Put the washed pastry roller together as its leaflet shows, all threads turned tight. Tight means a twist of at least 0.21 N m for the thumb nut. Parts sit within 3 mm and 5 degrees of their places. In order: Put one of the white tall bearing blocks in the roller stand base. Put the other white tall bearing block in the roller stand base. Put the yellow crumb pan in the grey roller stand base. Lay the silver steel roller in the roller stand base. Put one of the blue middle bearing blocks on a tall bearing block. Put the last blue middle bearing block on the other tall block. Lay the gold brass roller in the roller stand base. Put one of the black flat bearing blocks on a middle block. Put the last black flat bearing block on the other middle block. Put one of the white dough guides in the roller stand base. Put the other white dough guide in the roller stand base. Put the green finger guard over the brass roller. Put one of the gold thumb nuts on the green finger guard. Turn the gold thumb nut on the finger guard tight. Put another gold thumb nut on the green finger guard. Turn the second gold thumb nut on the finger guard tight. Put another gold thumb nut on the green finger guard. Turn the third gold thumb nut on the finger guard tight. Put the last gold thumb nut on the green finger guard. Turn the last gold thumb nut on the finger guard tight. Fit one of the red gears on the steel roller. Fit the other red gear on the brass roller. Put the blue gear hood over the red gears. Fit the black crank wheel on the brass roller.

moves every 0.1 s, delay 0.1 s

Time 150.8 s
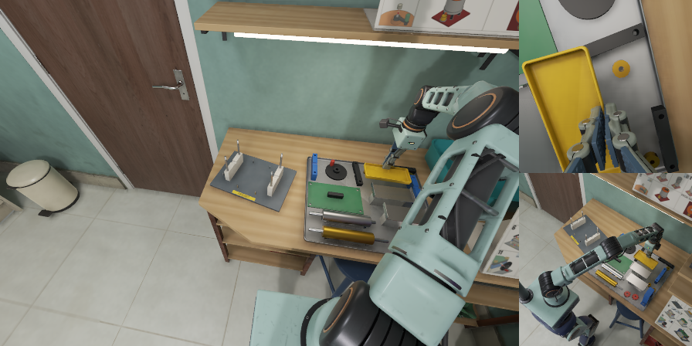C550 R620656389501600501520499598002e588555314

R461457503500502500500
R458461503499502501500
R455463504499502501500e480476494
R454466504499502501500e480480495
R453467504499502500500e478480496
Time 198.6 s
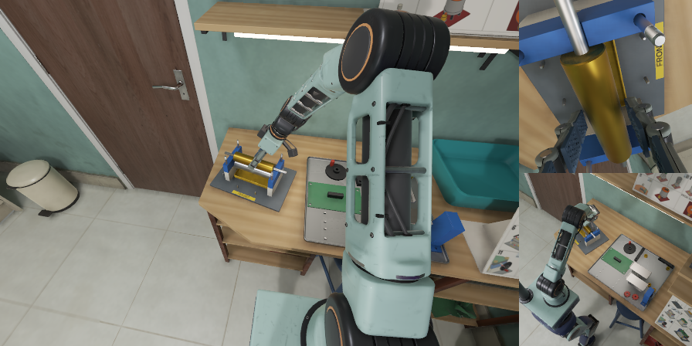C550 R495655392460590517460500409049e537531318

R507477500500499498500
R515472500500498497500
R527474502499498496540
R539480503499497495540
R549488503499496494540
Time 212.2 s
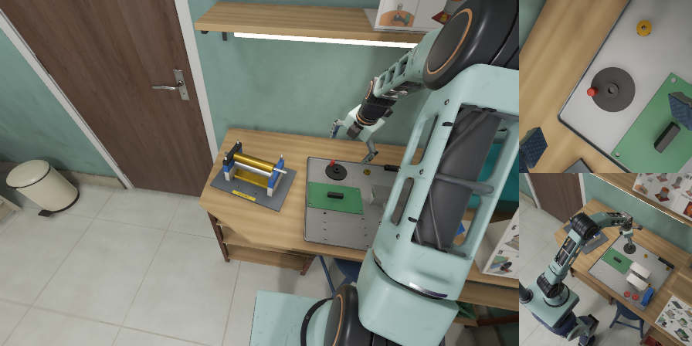C550 R584645395505597525565516426136e561526308

R558510498503485494500
R558511499503484494500
R559512499503485494500
R561514500504485494500
R558516501504485494500
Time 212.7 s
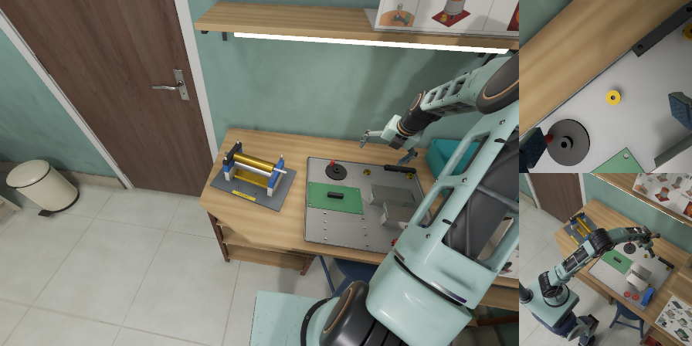C550 R617651394507595532586511450136e582536305

R557520502503485493500
R551522504503486493500
R543524506503487493500
R531521506503490495500
R518515506502494497500
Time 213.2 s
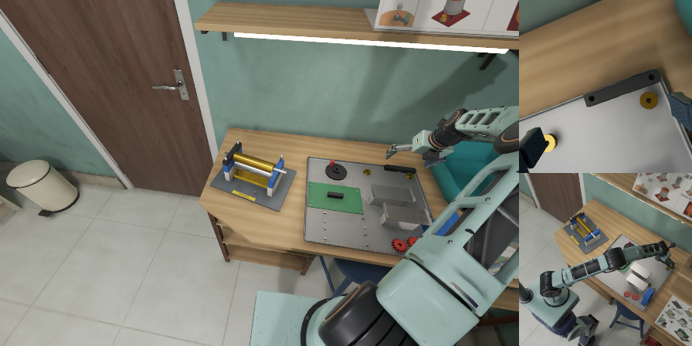C550 R646662396507592538597502476136e600556303

R508508504501497497500
R502504502
hold
hold
hold
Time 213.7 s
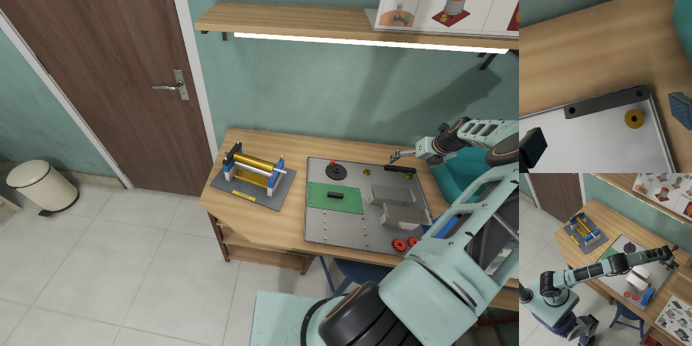C550 R651667397508591540598499482136e603563303

R500503501
R500507503
R501514505501500500500
R501519506
R501521507
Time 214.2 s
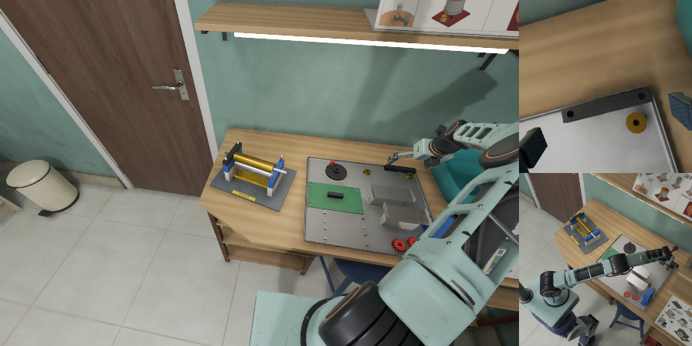C550 R651671399508591540598499482136e603565304

R502519508500501500500
R502516507
R501513506
R501509504
R501505502
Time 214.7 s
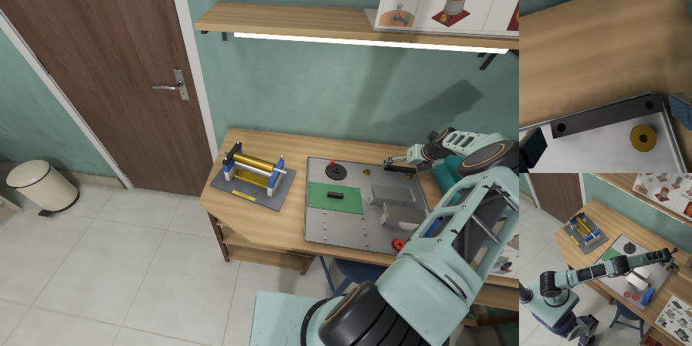C550 R652680402508591540598499482136e603575308

hold
hold
R499500500501500500477
hold
R500500500500500500500
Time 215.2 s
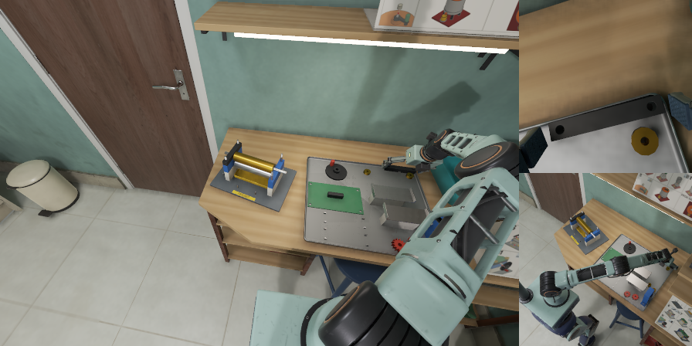C550 R652681402508591541598499482132e603577309

hold
R500501501
hold
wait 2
R500498500
R499494500
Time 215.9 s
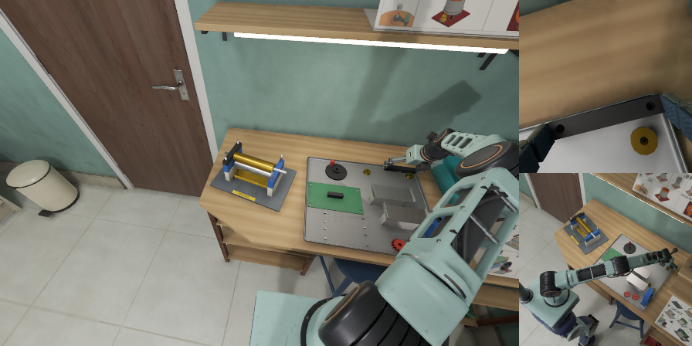C550 R652680403508591541598499482123e603577309

R497486499500499500500
R492478498499497500500
R481470496498493500500
R470467493497489500500
R459468491497486499500
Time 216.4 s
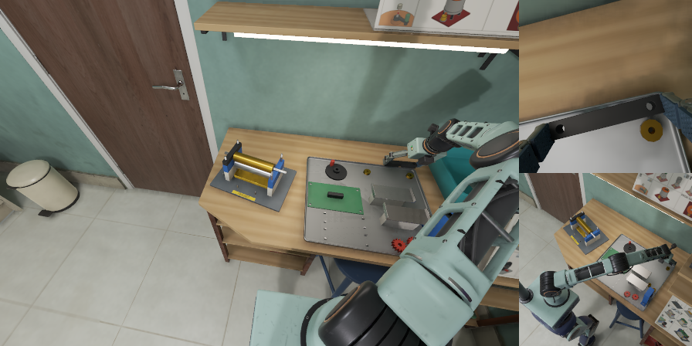C550 R646669401506591540599498489123e602567306

R450471490496485500500
R446474489496484500500e489465487
R445476488497484500500
R445477488497484501500
R444478489497483501500
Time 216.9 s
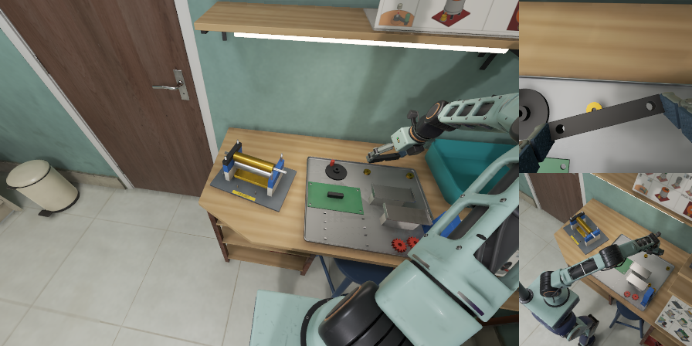C550 R619654395497593536598497517123e596546300

R443480489497483501500
R444481489498484501500
R442482489499483502500
R442483489499483502500
R443483490499484502500
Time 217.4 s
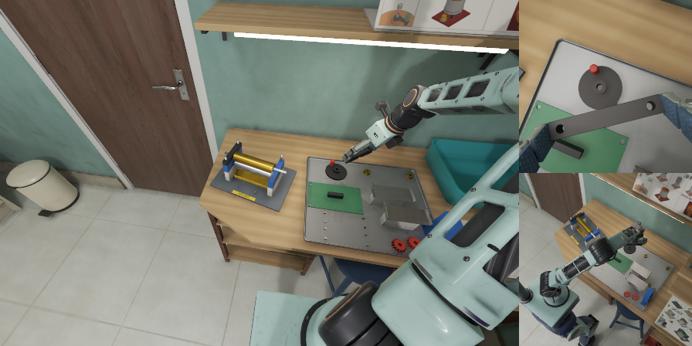C550 R588644389486594530588498547123e588532294

R442484490499484502500
R442486490500484502500
R441487491501483502500
R441489491501484502500e493495500
R440491492501484502500
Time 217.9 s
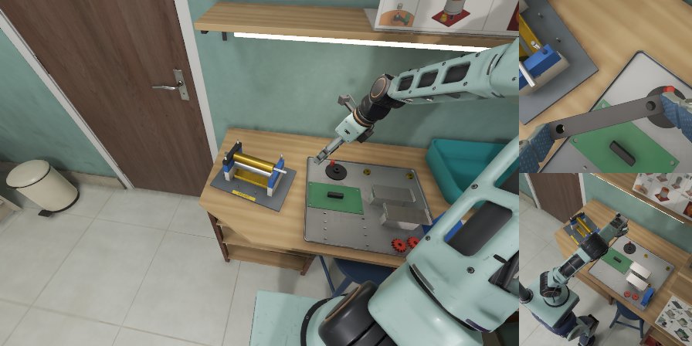C550 R555635384475594525570500572123e581525292

R442495493501484503500
R442498494502484503500
R448503497502486503500
R456507499502488502500
R470508502502491502500
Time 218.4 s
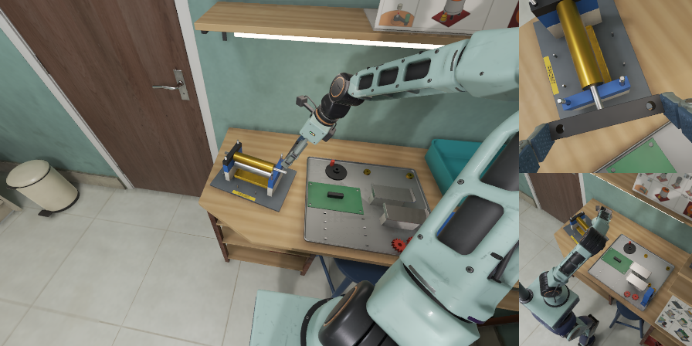C550 R525635381465592519547500588123e576525296

R483507501501495502500
R493504500
hold
hold
hold
R499503501
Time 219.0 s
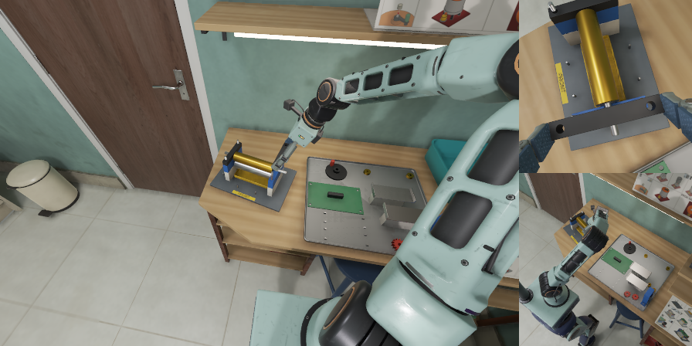C550 R518637381463591517541499591123e575528301

R497507502
R495511503
R494513503499500499500
R496512502
R499508501
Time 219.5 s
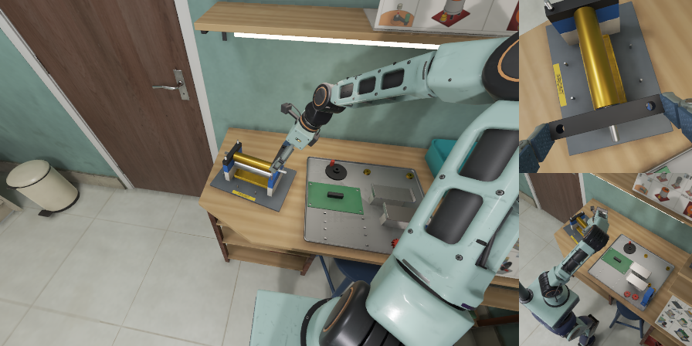C550 R516642382463591517541500591123e574530304

R501506500
R500505500
R500504500
hold
hold
